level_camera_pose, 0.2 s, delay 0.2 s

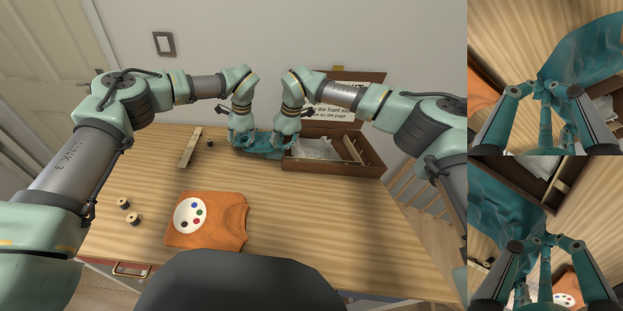R 174 410 501, 2 99 16, -10 16 -98, 2, tips 0 -6 147, 8 6 147, -9 6 147. L 25 410 512, 1 99 16, 2 -16 99, 3, tips 0 7 147, 5 -7 145, -12 -5 146. Base. Camera 553, 0 68 73, 100 0 0
R543602375502599516490516402002t500500500i500500500m500500500 L506602378501599516502484599003t500500500i500500500m500500500 B500500500

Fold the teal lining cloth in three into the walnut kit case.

R544574375504593535491535407010t500518490i480487486m521487486 L505574379504594535510465593008t500482489i484514487m522510486
